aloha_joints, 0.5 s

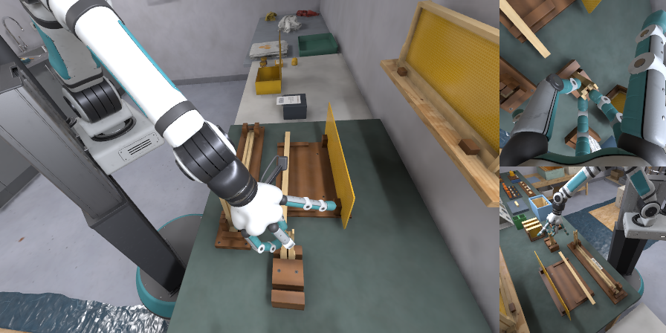R joints 85 30 100 27 32 34, 172 -620 1015, 27 -31 -91, -76 -65 -1, 22, tips 0 -19 147, 109 -35 133, 11 15 147, -11 16 147, -111 -36 131. Torso joints 728. Base. Camera 4 -782 1445, 42 58 -69, 72 -68 -13
[1.487, 0.529, 1.753, 0.466, 0.564, 0.594, 0.14, 0.000, -0.019, 0.147, 0.109, -0.035, 0.133, 0.011, 0.015, 0.147, -0.011, 0.016, 0.147, -0.111, -0.036, 0.131, 0.728, 0.000, 0.000, 0.000]

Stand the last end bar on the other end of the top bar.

[1.475, 0.574, 1.734, 0.468, 0.533, 0.596, 0.00, 0.000, -0.009, 0.147, 0.113, -0.036, 0.129, 0.004, 0.006, 0.147, -0.006, 0.007, 0.147, -0.113, -0.037, 0.129, 0.728, 0.000, 0.000, 0.000]
